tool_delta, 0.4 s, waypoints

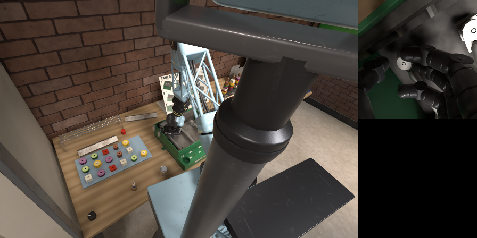R 23 897 825, -18 98 -1, 98 18 4, 37, tips 0 -60 176, 30 -15 154, 0 1 172, -30 -19 145. Base. Camera 947, 6 68 73, 100 -9 0

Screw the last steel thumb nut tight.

R509500499500493460499t500501500i500500500m500501500r500500501 B500500500
